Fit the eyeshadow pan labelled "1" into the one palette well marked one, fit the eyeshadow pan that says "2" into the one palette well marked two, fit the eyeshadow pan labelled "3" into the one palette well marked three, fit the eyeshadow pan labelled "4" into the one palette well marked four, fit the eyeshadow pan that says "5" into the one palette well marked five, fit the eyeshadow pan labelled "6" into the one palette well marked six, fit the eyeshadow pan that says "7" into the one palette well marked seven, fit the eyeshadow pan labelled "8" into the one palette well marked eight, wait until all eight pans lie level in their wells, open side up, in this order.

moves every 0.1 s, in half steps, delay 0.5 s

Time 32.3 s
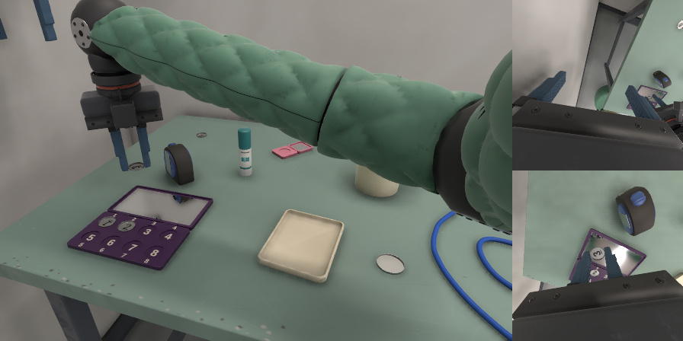C528 R451566367500600501593500536025e557530303 L389518419500600500597500475110e458400331

R509520471
R504514484
R499508492
R498504496
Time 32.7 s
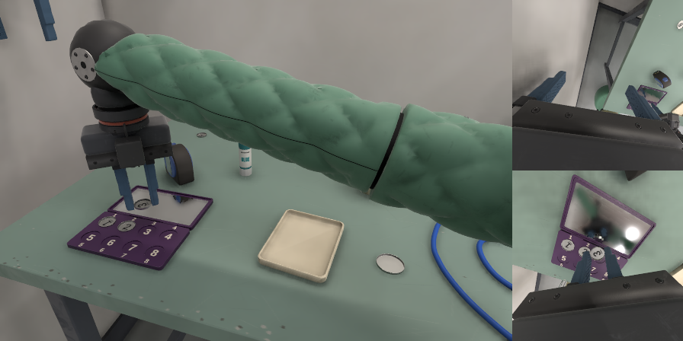C528 R458572351500600500593500536025e567535292 L390518419500600500597500475110e458400331

hold
hold
hold
hold
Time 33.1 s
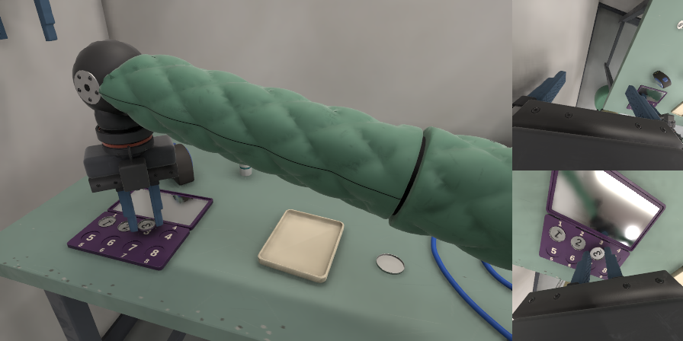C528 R459576347500600500593500536025e569537289 L390518419500600500597500475110e458400331

R498498500
R496498500
R496498500
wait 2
R498502500
R498504500
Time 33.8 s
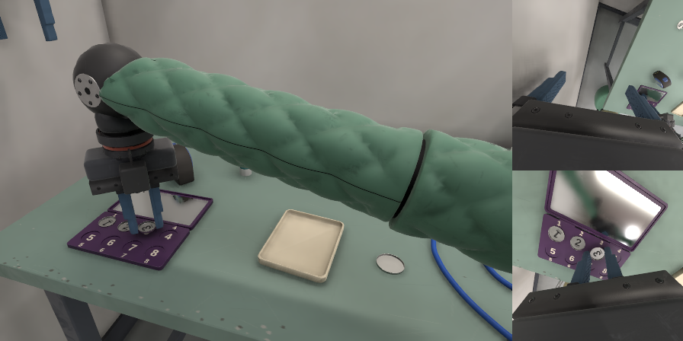C528 R459576347500600500593500536025e569537289 L390518419500600500597500475110e458400331

R498506498
R498504498
hold
hold
R498498498500500500514
